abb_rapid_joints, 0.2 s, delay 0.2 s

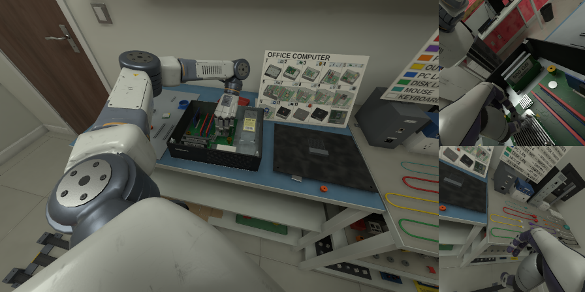R joints 122 78 -104 139 75 -78 63, 421 -270 186, 0 0 -100, 100 0 0, 37, tips 15 20 124, 24 73 125, 6 73 125, -10 40 66, -22 39 60. L joints 97 59 -107 77 120 -108 -139, 466 405 65, 0 -1 -100, 93 37 -1, 6, tips 15 -32 124, 16 -61 126, 6 -44 73, -10 -40 65, -21 -39 59. Torso joints 598. Base. Head 45 48. Camera 105 56 508, 47 48 -74, 71 -70 0
T_ROB_R: MoveAbsJ [122.1,78.1,-104.5,139.3,74.7,-78.5,62.8], vmax, fine, tool0;
T_ROB_R: g_MoveTo 37.4;
T_ROB_R: Set_thumb [14.5,20.4,124.0];
T_ROB_R: Set_index [23.9,72.6,125.2];
T_ROB_R: Set_middle [6.4,72.9,125.1];
T_ROB_R: Set_ring [-9.9,40.0,65.9];
T_ROB_R: Set_little [-21.6,39.0,59.6];
T_ROB_L: MoveAbsJ [96.8,58.7,-107.4,76.9,120.2,-108.3,-139.4], vmax, fine, tool0;
T_ROB_L: g_MoveTo 5.5;
T_ROB_L: Set_thumb [15.1,-31.6,124.3];
T_ROB_L: Set_index [15.6,-60.5,125.7];
T_ROB_L: Set_middle [6.2,-43.7,72.9];
T_ROB_L: Set_ring [-9.8,-40.4,65.0];
T_ROB_L: Set_little [-21.3,-38.8,58.7];
Set_torso [598.1];
Set_base [0.0,0.0,0.0];
Set_head [45.2,48.0];

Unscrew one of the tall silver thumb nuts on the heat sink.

T_ROB_R: MoveAbsJ [122.2,78.0,-104.4,139.3,74.8,-78.6,62.9], vmax, fine, tool0;
T_ROB_R: Set_thumb [14.6,20.3,124.0];
T_ROB_R: Set_index [23.7,72.8,125.0];
T_ROB_R: Set_middle [6.4,73.1,125.2];
T_ROB_R: Set_ring [-10.0,40.2,65.5];
T_ROB_R: Set_little [-21.3,39.1,59.3];
T_ROB_L: MoveAbsJ [97.7,66.0,-107.7,78.9,128.6,-95.4,-114.7], vmax, fine, tool0;
T_ROB_L: g_MoveTo 0.0;
T_ROB_L: Set_thumb [16.9,-45.4,119.8];
T_ROB_L: Set_index [18.2,-45.6,120.4];
T_ROB_L: Set_middle [6.2,-43.7,68.8];
T_ROB_L: Set_ring [-9.8,-40.3,60.9];
T_ROB_L: Set_little [-20.4,-39.4,54.9];
Set_base [-0.2,0.1,0.0];
Set_head [45.1,48.0];
